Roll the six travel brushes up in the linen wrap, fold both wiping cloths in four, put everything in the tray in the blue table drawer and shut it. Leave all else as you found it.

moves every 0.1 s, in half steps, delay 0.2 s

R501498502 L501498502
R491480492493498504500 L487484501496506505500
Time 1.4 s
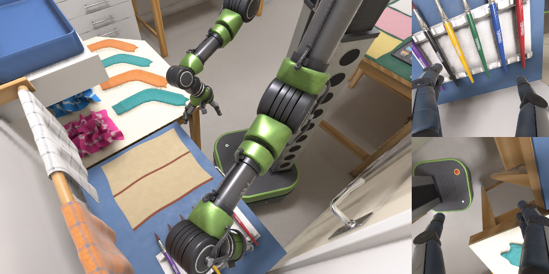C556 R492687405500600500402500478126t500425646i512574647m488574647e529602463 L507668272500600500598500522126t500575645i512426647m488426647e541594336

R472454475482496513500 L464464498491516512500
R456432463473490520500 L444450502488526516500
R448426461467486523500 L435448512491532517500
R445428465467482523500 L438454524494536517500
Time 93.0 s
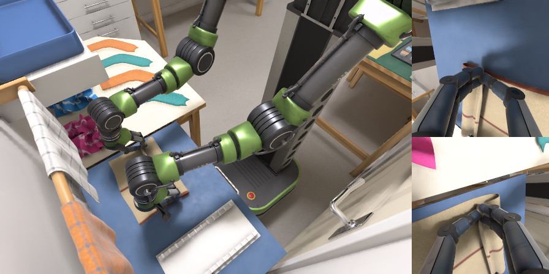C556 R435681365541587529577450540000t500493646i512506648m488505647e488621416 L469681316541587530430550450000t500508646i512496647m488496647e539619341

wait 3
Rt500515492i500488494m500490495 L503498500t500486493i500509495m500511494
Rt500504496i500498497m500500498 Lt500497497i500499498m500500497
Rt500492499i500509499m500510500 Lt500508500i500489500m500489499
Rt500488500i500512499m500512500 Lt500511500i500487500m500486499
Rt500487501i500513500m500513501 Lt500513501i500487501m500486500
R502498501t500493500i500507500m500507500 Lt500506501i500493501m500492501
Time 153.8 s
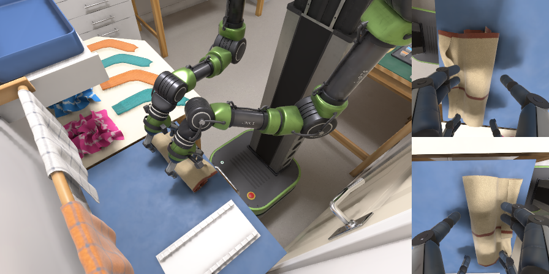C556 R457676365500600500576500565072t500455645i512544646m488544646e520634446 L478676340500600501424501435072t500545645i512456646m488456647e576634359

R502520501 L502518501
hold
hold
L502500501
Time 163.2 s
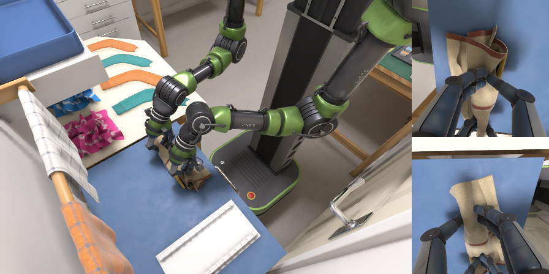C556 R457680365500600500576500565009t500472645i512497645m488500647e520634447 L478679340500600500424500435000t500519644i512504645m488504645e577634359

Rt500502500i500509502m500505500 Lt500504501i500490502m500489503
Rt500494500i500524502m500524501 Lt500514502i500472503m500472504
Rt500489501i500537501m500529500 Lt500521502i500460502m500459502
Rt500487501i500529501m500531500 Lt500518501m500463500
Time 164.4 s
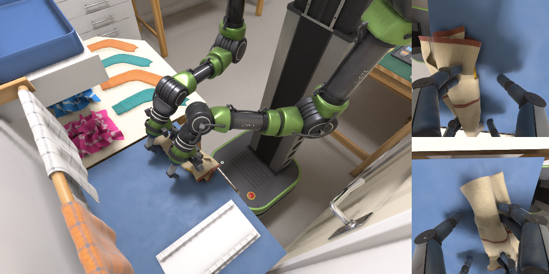C556 R457680365500600500576500565060t500461645i512538646m488538647e520634447 L478679340500600501424501435065t500539645i512460646m488454644e577634359

Lm500502502
Li500503500m500503502
Li500503500m500503501
Li500503500m500503501
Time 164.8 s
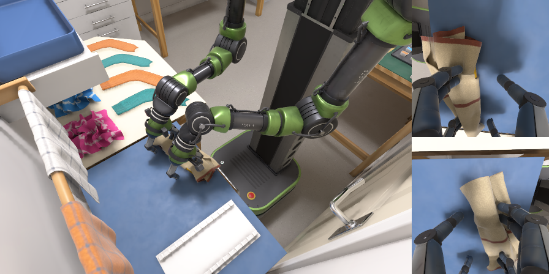C556 R457680365500600500576500565060t500461645i512538646m488538647e520634447 L478679340500600501424501435063t500539645i512461646m488457646e577634359

Lm500503501
hold
L502498501i500502500m500503500
R500494500 L501494498
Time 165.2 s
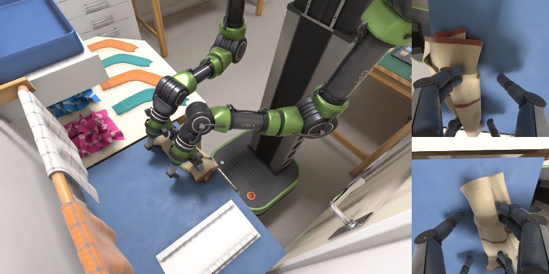C556 R457680365500600500576500565060t500461645i512538646m488538647e520634447 L478679340500600501424501435061t500539645i512462646m488460647e577634359

R499488502 L501490498
R498480503 L502482497m500502500
R499472504 L503474495i500499500
R498466506 L505468493m500500499
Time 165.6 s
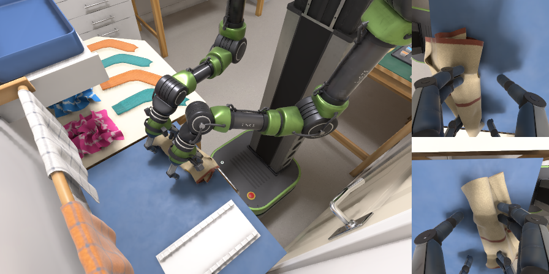C556 R457678365500600500576500565060t500461645i512538646m488538647e520634447 L478678340500600501424501435059t500539645i512464646m488462647e577634359

R497462508 L506464492
R496464509 L509464491
R495466514500502500500 L513468489500502500500
R497472522500504500500 L521474488500504500500
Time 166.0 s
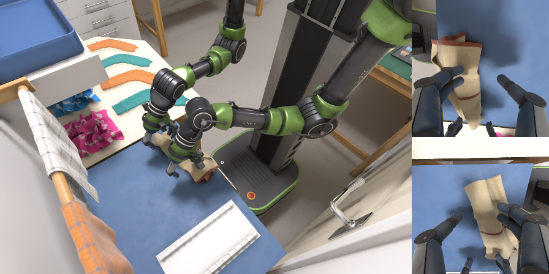C556 R456673367500600500576500565060t500461645i512538646m488538647e520634446 L479673339500600500424500435059t500539645i512463646m488463646e577634359

R495480531500506500500 L526480487500506500500
R496486537502508501500 L531486488500508500500
R498490538502508501500 L531488488500508500500
R500490532500508500500 L528490488500508500500
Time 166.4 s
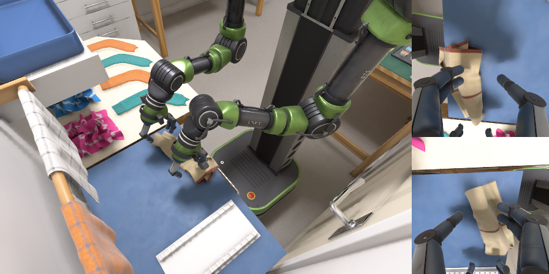C556 R455668371500600500578500562060t500461645i512538646m488538647e521634448 L483668336500600501422500438059t500539645i512463646m488462646e580634359

R499492526500506500500 L524492490498506499500
R499494519500506500500 L517494493500506500500
R500498514 L512498494
L507498497
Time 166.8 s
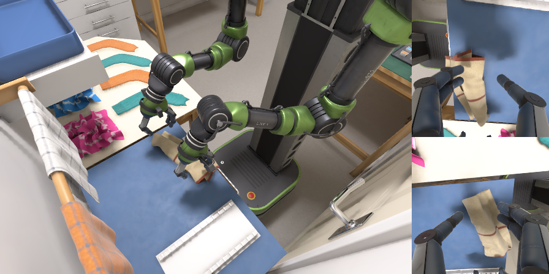C556 R454666376500600500581500559060t500461645i512538646m488538647e522634450 L487667334500600500419500441059t500539645i512463646m488462646e583634360

hold
hold
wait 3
L500500503
hold
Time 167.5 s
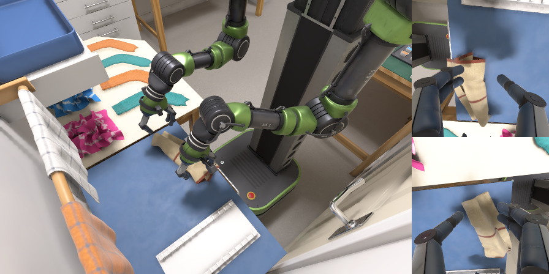C556 R454666377500600500582500558060t500461645i512538646m488538647e523634451 L488667334500600501419500442059t500539645i512463646m488462646e584634360

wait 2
L504500501
L508502503502500497500
L511506505505500493500
L514508508506500492500
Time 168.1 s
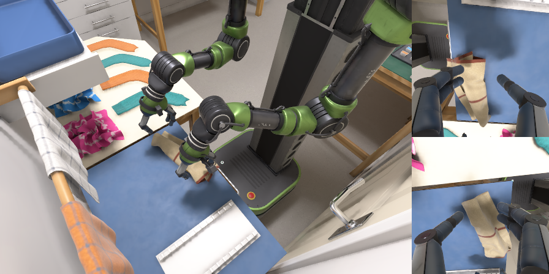C556 R454666377500600500582500558060t500461645i512538646m488538647e523634450 L488667334500600501419501442059t500539645i512463646m488462646e584634360

L520510509505500489500
L525512510508500486500
L526514511509500487500
L526514511510500485500
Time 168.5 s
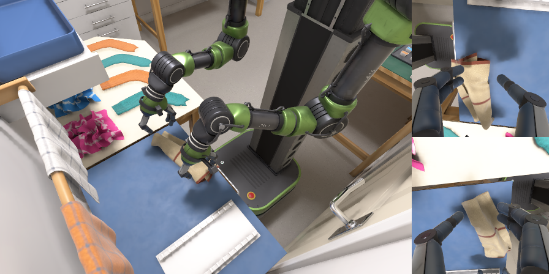C556 R454666377500600500582500558060t500461645i512538646m488538647e523634450 L490668335505600504419506442059t500539645i512463646m488462646e584634360

L526514511510500485500
L525516510509500487500
L525518510508500489500
L520522509508500489500
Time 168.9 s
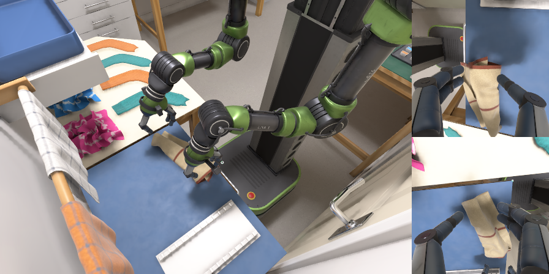C556 R454666377500600500582500558060t500461645i512538646m488538647e523634451 L495671337514599510420517443059t500539645i512463646m488462646e583634360

L514526508
L509528504
L506526502501500498500
L503524502
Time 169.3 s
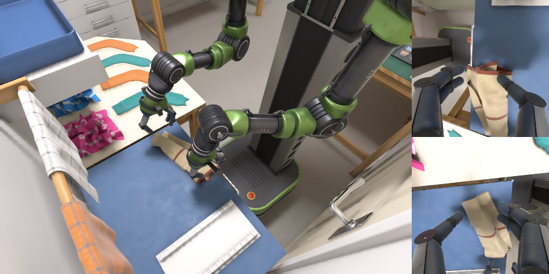C556 R454666377500600500582500558060t500461645i512538646m488538647e523634451 L499675339520597515421525444059t500539645i512463646m488462646e584634360

L500518500
L500512500
hold
L502502501
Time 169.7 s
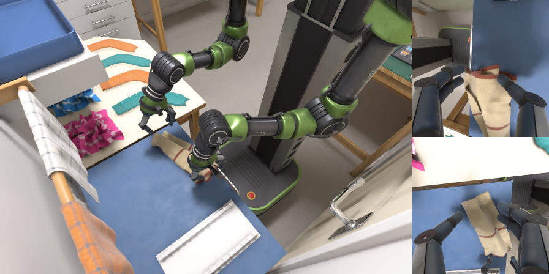C556 R454666377500600500582500558060t500461645i512538646m488538647e523634451 L499680339521597515421526444059t500539645i512463646m488462646e584634360

hold
hold
L500500500
L498500496
